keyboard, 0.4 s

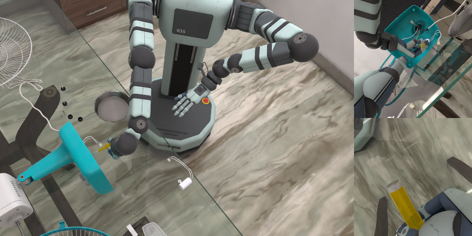R -139 1076 515, -64 45 62, 30 89 -34, 0, tips 15 35 103, 15 42 104, 5 39 51, -9 36 47. L 149 1032 658, -21 96 -20, 69 29 66, 24, tips 47 -87 62, 23 -122 80, 4 -126 89, -15 -121 82. Camera 1133, 9 86 51, 99 -11 0

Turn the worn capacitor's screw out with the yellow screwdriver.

R> a1 w1 i1 j1
